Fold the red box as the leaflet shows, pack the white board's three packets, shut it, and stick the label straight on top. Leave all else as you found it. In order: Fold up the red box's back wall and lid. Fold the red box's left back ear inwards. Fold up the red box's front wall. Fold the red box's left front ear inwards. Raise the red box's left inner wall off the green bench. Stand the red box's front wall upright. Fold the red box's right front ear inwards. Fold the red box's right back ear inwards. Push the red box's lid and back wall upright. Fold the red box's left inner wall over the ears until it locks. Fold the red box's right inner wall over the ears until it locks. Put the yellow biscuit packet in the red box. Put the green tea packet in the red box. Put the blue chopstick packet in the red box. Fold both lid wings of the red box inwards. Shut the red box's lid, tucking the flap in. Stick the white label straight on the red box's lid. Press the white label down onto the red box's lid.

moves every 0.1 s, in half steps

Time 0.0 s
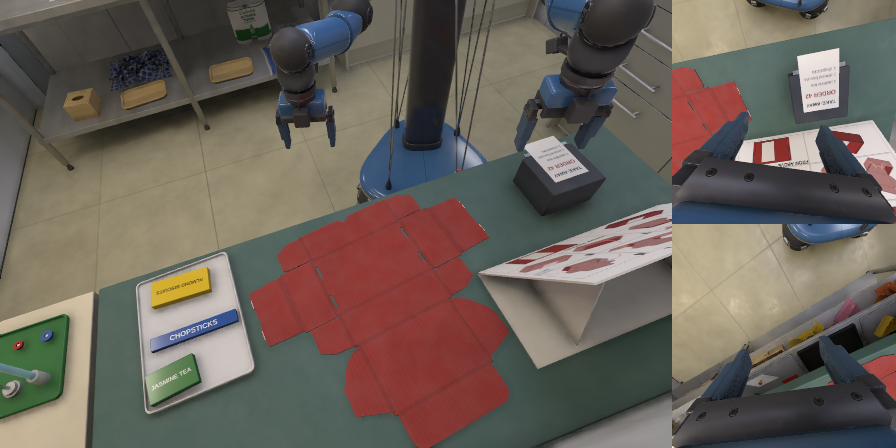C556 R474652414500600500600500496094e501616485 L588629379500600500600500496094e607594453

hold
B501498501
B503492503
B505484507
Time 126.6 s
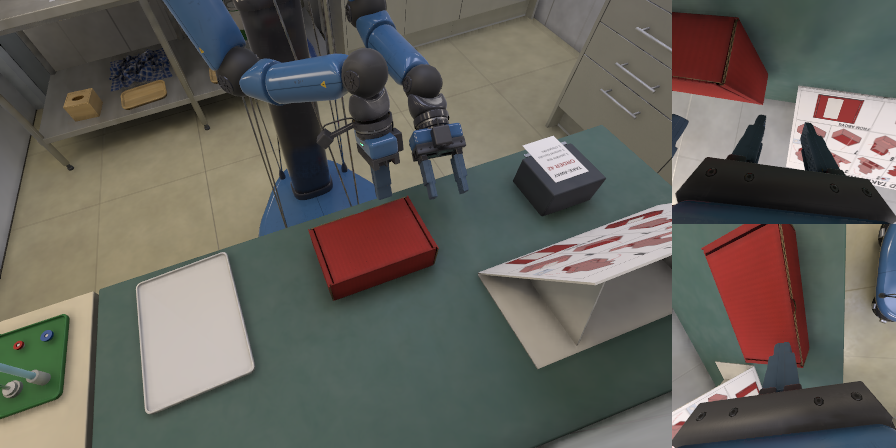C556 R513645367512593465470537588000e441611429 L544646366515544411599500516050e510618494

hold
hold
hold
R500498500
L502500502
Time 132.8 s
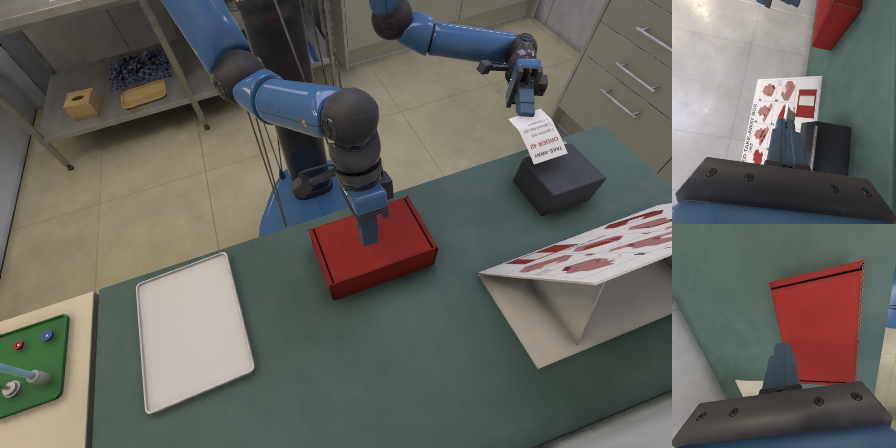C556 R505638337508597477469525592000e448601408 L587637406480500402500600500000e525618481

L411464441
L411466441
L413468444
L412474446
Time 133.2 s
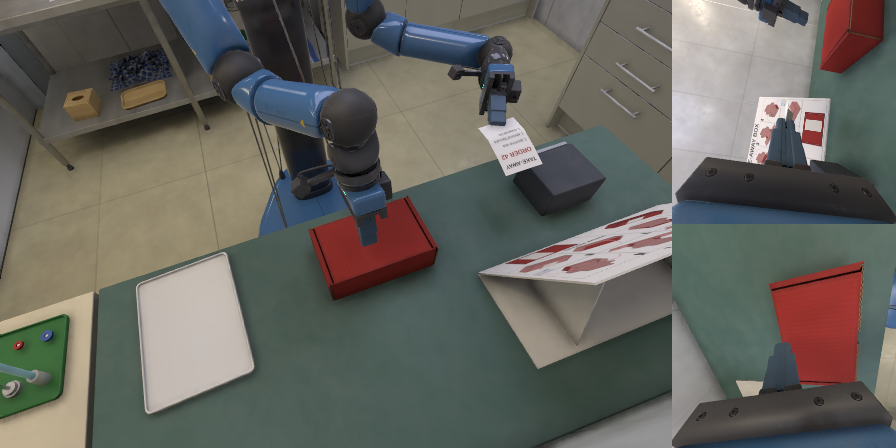C556 R505638337508597477469525592000e448601408 L568629393480500402500600500000e509618485

L410482445
L406500449
L403514452
L403522454
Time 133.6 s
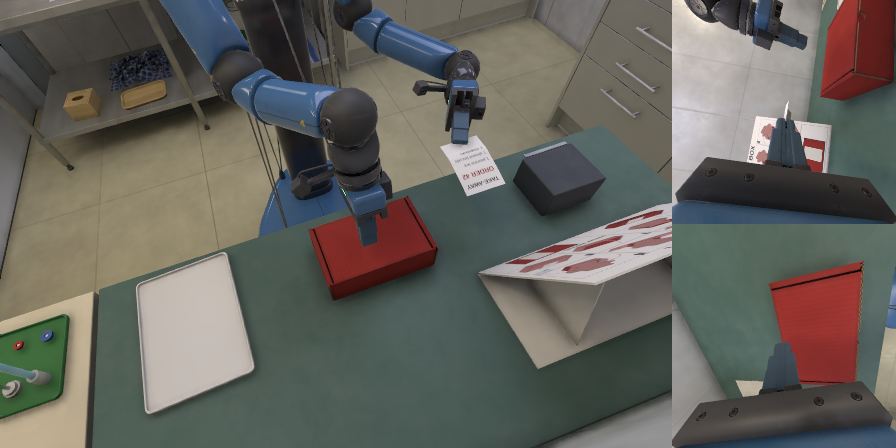C556 R505638337508597477469525592000e448601408 L547630382480500402500600500000e502617493

L405524455
L405524455
L403524452
L403524452
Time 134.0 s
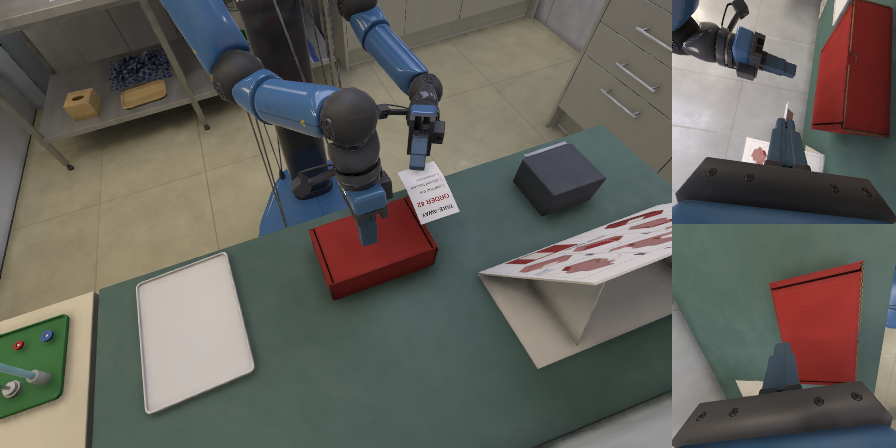C556 R505638337508597477469525592000e448601408 L526635372480500402500600500000e505616500

L403524452
L403524452
L405524453
L416526459
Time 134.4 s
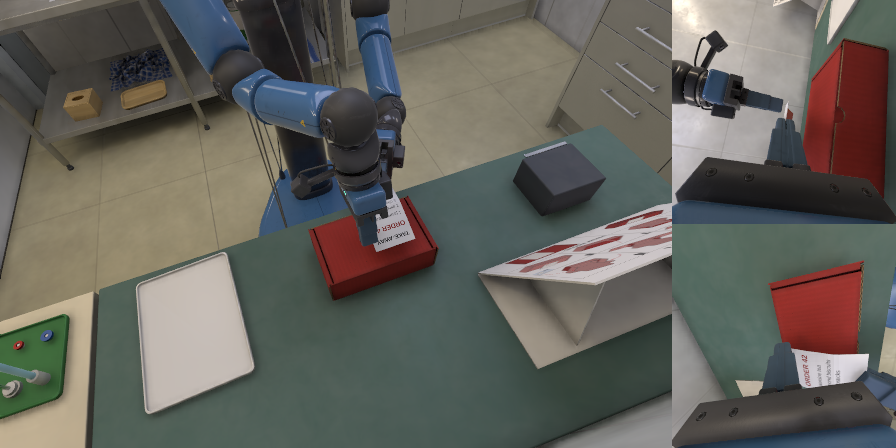C556 R505638337508597477469525592000e448601408 L506640361480499402500600500000e513617497

L431526467
L457530480
L479534492
L492536499
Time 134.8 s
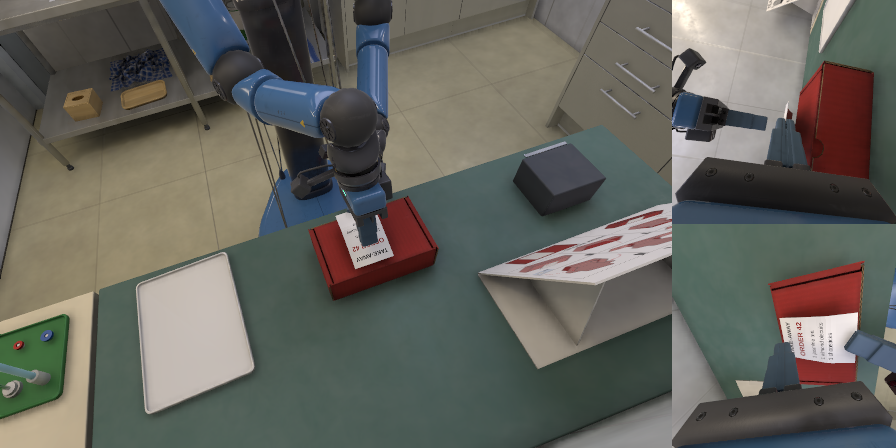C556 R505638337508597477469525592000e448601408 L498646358480500402500600500000e514618490

L498534500
L500522500
hold
hold
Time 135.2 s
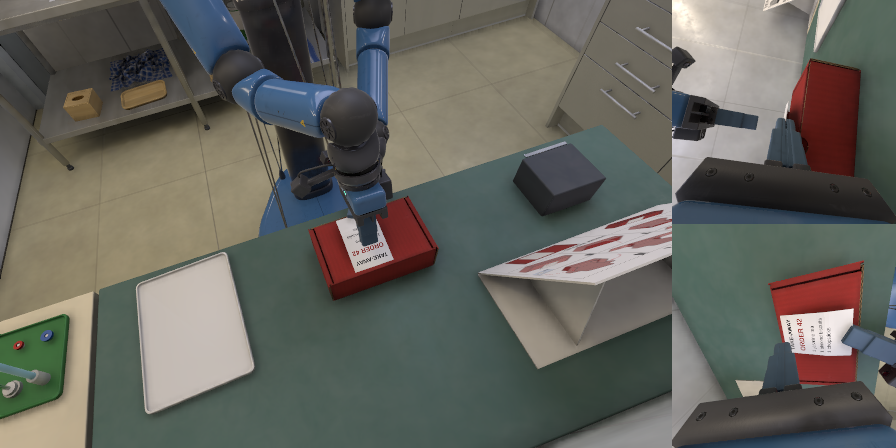C556 R505638337508597477469525592000e448601408 L498650358480500402500600500000e514618488

R500538502 L496502499
R501572504 L492502499
R499570504
R500546500
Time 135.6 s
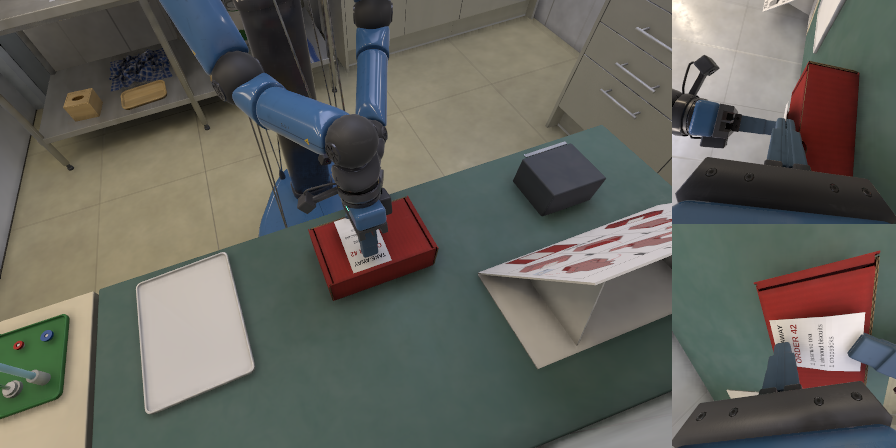C556 R505650338508597477469524592000e447603410 L497650357480500402500600500000e514618488

R500534500
R500526500 L500500500500498500512
R500514502 L500496500
L500492500500500500500
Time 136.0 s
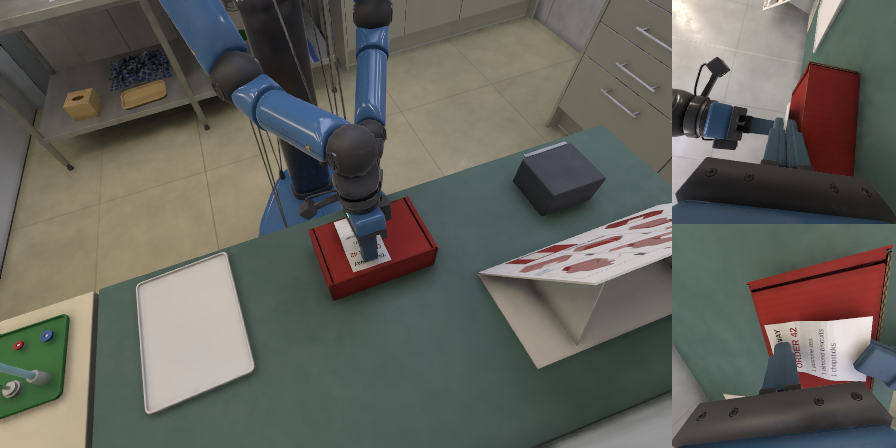C556 R505654338508597476469525592000e446603410 L497650358481500402500600500012e514618488

hold
R500506500 L502498502
R500494500 L500498520
R497482504 L501496541
